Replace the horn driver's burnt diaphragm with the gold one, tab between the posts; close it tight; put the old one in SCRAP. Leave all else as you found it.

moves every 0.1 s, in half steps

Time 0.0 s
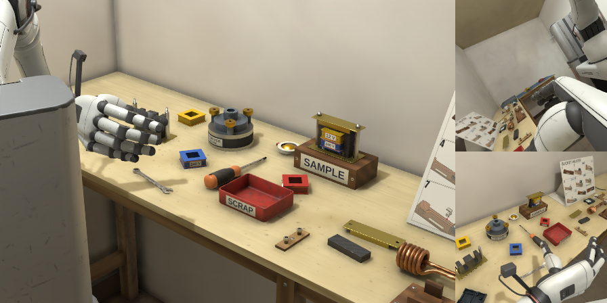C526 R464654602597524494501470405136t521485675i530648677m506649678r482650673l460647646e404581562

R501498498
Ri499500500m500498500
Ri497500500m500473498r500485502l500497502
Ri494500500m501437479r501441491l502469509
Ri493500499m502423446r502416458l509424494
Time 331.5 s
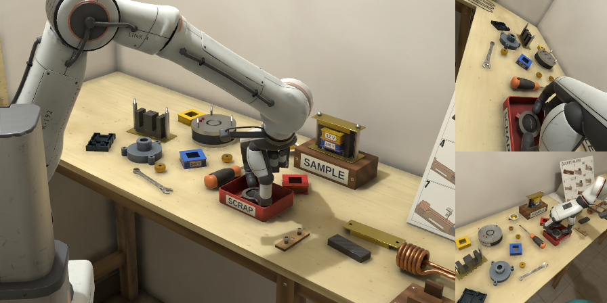C526 R515694601500600500480500598028t523533655i523601658m509564589r486561580l469559572e443577537

R496504499
R498504499
hold
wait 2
R498496499t500504499i501495498
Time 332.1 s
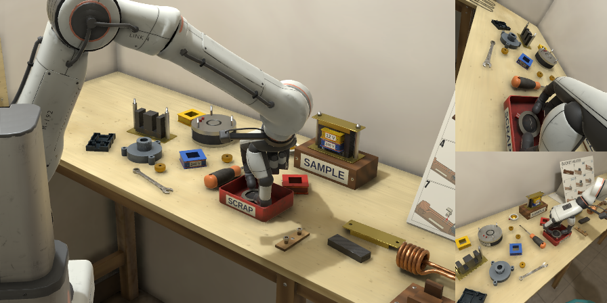C526 R515695601500600500480500598028t523533655i523601658m509564589r486561580l469559572e443578537

Rt499500500i500499500
R498494499t500499500i500501502
R498494499t500498500i499502504
R498492499t500497502i499503506m500500501r500500501l500500501
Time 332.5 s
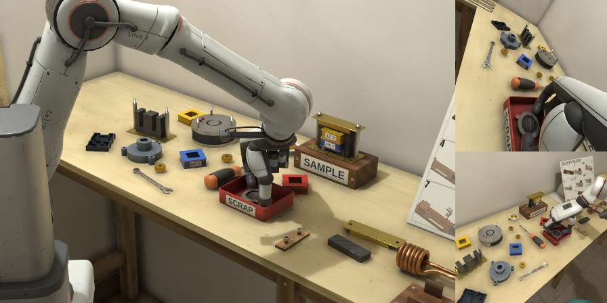C526 R515694601500600500480500598030t523532655i523602660m509564589r486561580l469559572e443577537

R497486501t497496506i499504506m500499507r500500504l500499502
R497472501t496496507i500502502m500499508r500499506l501497507
R498454499t499498505i500501500m500500508r500495507l501498504
R498430499m500500508r500497508l501498507
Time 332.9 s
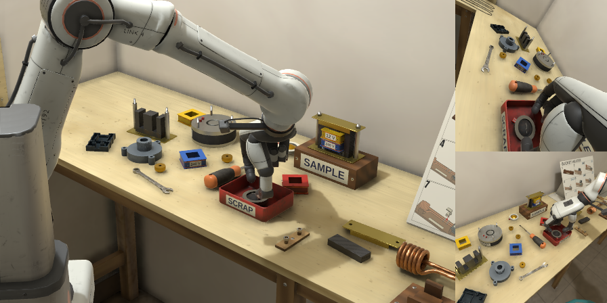C526 R514688601500600500480500598035t520528662i522605664m509563597r486559586l469557578e440576536

R499412502t501500501m500499507r499500505l501499506
R503408518500506500500t501499500m500498506r500501505l501499506
R507416538500514500500m500499503r500500503
R514448567499524502500
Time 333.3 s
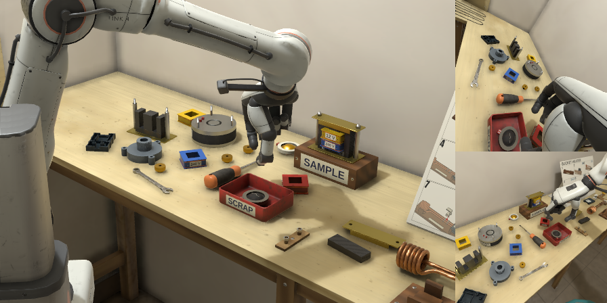C526 R516670605500600500485500599035t522527663i522605664m509562605r486558593l470555584e434574535

R522480591499534502500r500499501
R524498602500538500500
R524498604503538499500
R524498602503538497500
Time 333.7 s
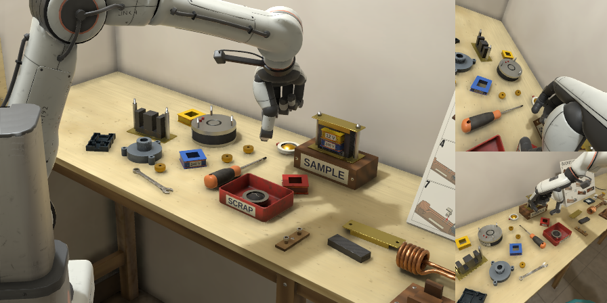C526 R521667626498600498512502599036t522527662i522606664m509562605r486557594l470555585e438576541

R524498602503538497500
R526498605503538497500
R526500605503538497500
R524500604504538495500
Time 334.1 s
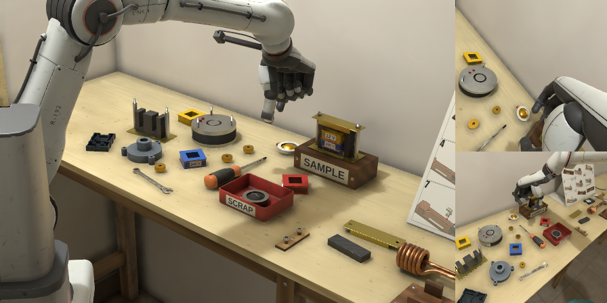C526 R528667648498600498540502592036t522527662i522606664m509562605r486557594l470555585e442581551

R523506600504536495500
R516530574503526497500
R510556547503516497500
R504558520503508497500
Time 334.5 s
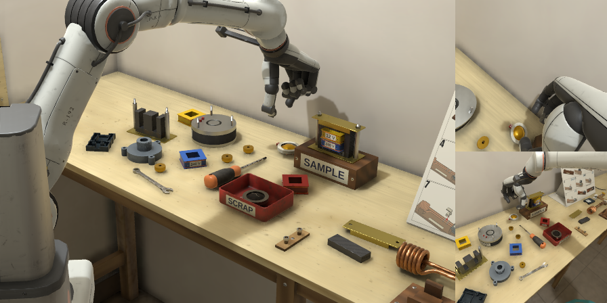C526 R532674665499600499558502582036t522527662i522606664m509562605r486557594l470555585e447588562

R499544504
R499522497
hold
hold
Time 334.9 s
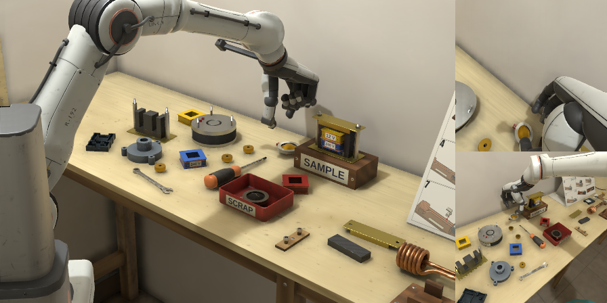C526 R532680666500600500559500581036t522527662i522606664m509562605r486557594l470555585e447589564

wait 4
R499496497
hold
R499498497
R499498497
hold
Rt500496504i499505505
Rt501484511i498519512
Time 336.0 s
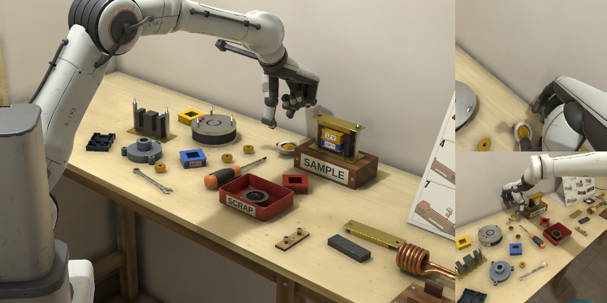C526 R532680665500600500559500581037t522526663i522607666m509562605r486557594l470555585e447588563

Rt500471514i499533513
Rt499467509i501534506
Rt500475502
Rt500487498i501508498
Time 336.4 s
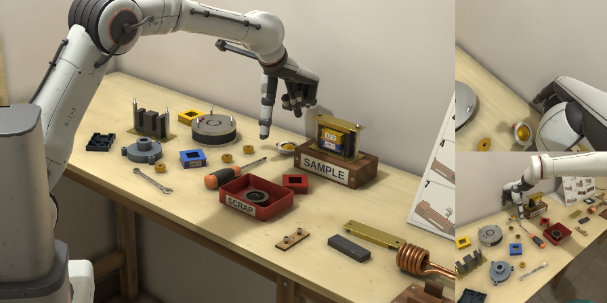C526 R532680665500600500559500581093t522490677i521646677m509562605r486557594l470555585e447588563

hold
Rt499498499
Ri500501500
hold
